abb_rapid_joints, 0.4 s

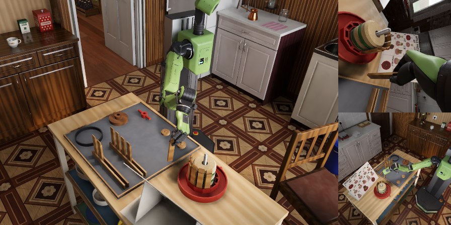R joints 53 37 79 -92 -22, 602 -546 195, -13 -57 -81, 98 -21 -1, 0, tips 15 37 125, 16 58 125, 7 44 67, -10 41 60. Torso joints 604. Base. Camera 1411 -1132 1093, -66 46 -59, 55 84 3
MoveAbsJ [52.8,36.9,78.8,-91.9,-22.3], vmax, fine, tool0;
g_MoveTo 0.0;
Set_thumb [15.3,36.6,124.6];
Set_index [15.8,57.8,125.4];
Set_middle [6.7,43.9,67.2];
Set_ring [-9.9,41.3,59.5];
Set_torso [603.9];
Set_base [0.0,0.0,0.0];

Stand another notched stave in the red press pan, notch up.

MoveAbsJ [50.9,29.1,84.4,-88.2,-28.1], vmax, fine, tool0;
g_MoveTo 0.1;
Set_thumb [15.8,41.7,123.3];
Set_index [16.9,52.8,123.8];
Set_middle [6.6,43.8,67.0];
Set_ring [-9.9,40.6,60.1];
